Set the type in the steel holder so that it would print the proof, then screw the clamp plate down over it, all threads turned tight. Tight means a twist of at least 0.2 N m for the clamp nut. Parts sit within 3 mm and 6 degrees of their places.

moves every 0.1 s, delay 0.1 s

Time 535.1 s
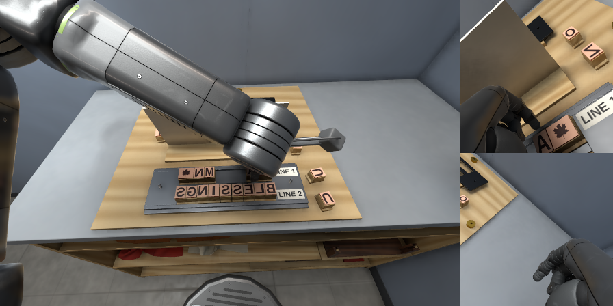C551 R604541298500600500486500599026t515519624i515575625m507543574r490540566l478539559e636541220 L510588311500600496505496400023t515480624i515427625m506457572r491460562l479461556e439508300 E507542

R451498512500473500500 L471467487500503500500t500501500m500500502l500500502e464482482
R446498513500470500500 L462467485500504500500r500500502l500500502e454484478
R445500513501469500500 L457468486500505500500r500500502e447490476
R445501514501468500500 L454469488501505500500l500500502
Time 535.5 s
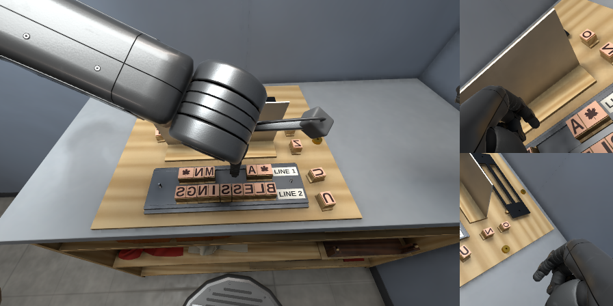C551 R585541303500600500449500586026t515519624i515575625m507543574r490540566l478539559e635536228 L498575306500600497500497400025t515481624i515425625m506457574r491460564l479461558e426501293 E507542

R447508513500468500500 L453471493500505500500l500500501
R449516513500468501500e489490533 L451473498500505500500
R454527512500468501500 L450474503500504500500
R462536510500469500500 L450476507500504500500
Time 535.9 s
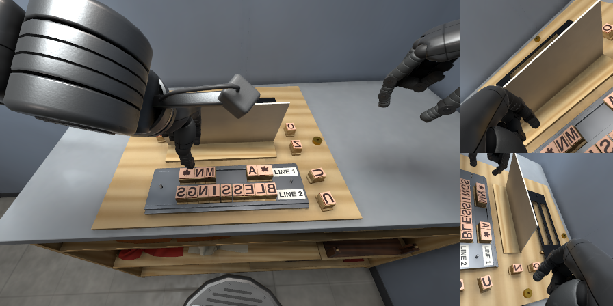C551 R564546309500600500416500555026t515519624i515575625m507543574r490540566l478539559e631530242 L479563303501600498493498400025t515481624i515425625m506457574r491460565l479461560e401504281 E507542

R470545507500469500500 L450478511500505501500
R478550505500469501500 L450480514501505501500e458533467
R486552503500469501500 L450481515501504501500e464532468
R492550502501470500500 L450483515501504500500e471533471
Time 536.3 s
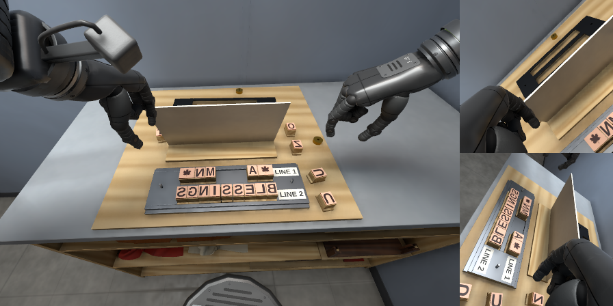C551 R552565311500600500401500513026t515519624i515575625m507543574r490540566l478539559e627534255 L458555308501600499487499401025t515481624i515425625m506457574r491460565l479461560e380516268 E507542

R495543500501474500500 L450483516501505500500
R498533500500481500500 L449485515500505501500
R499520499500488500500 L449485514500505501500
R500508499 L448485512501504501500
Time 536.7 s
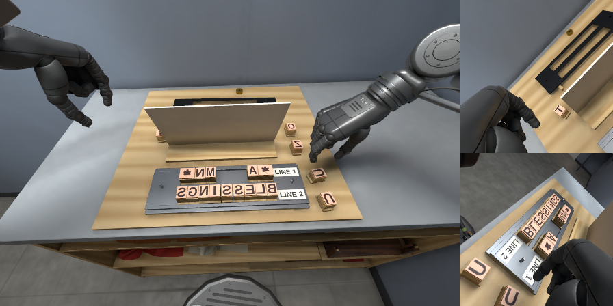C551 R550582312500600500402500478026t515519624i515575625m507543574r490540566l478539559e623543263 L435548315501600499479499402025t515481624i515425625m506457574r491460565l479461560e368533255 E507542

L450485509501504501500
L452485507501504501500
L458487505501504500500
L469490502
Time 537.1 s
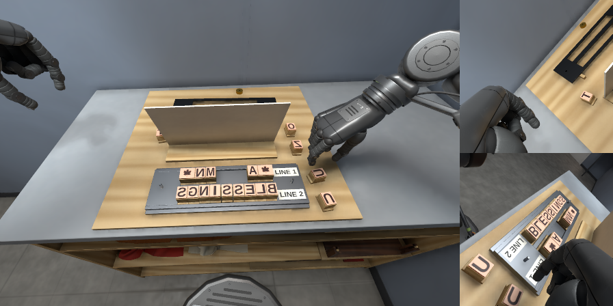C551 R550583312500600500403500477026t515519624i515575625m507543574r490540566l478539559e623543264 L417543319501600500474500403025t515481624i515425625m506457574r491460565l479461560e366539250 E507542

L481494500500502501500
hold
L500498499
hold
